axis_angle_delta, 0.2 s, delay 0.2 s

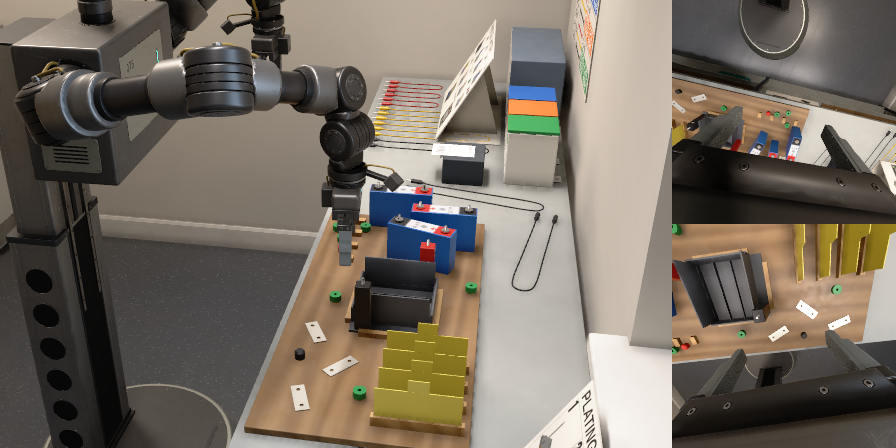R 580 -218 241, 0 -1 -100, 10 -100 1, 110. L 348 171 389, 0 0 -100, 0 100 0, 110. Base. Camera 796 -1547 1009, -15 87 -48, 99 17 -1

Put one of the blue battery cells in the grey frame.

right position: 0.0 -0.4 0.0; rotation: 0.98 0.02 -0.21 0.3
left position: 0.1 -0.4 0.1; rotation: 1.00 0.07 -0.07 0.2
base: 0.0 0.0 -8.5
